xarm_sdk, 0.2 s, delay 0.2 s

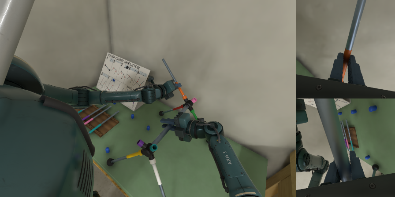R 485 49 214, -17 88 -44, 8 -43 -90, 18. L 675 141 290, 99 -3 -14, 10 -54 83, 11. Base. Camera 121 -187 677, 57 55 -61, 74 -67 8
right.set_servo_cartesian([485.4, 48.8, 214.5, -116.0, 0.0, 10.6])
right.set_gripper_position(141)
left.set_servo_cartesian([675.2, 141.0, 289.8, 99.6, -32.3, 82.9])
left.set_gripper_position(86)
base.move(0.0, 0.0, 0.0)

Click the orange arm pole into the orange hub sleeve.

right.set_servo_cartesian([484.5, 50.7, 205.6, -116.1, 0.2, 11.1])
right.set_gripper_position(1)
left.set_servo_cartesian([674.6, 135.0, 284.5, 100.6, -32.0, 81.2])
left.set_gripper_position(0)
base.move(-0.1, -0.1, 0.0)
